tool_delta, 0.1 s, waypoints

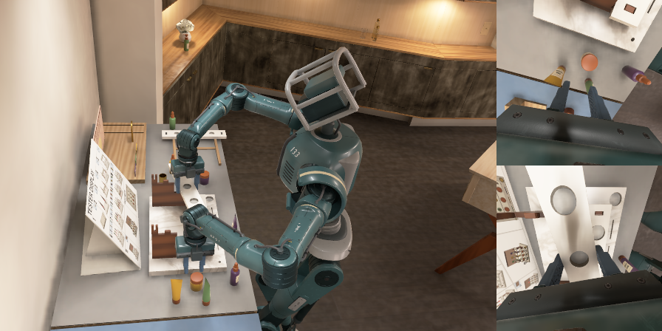R -118 1048 1309, 0 100 0, 92 0 39, 58. L -58 1076 956, 0 100 -1, 97 0 24, 36. Base. Camera 1188, 6 58 82, 99 -10 0

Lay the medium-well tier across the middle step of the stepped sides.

R460483496500500517490 L500500499500500499500 B500500500
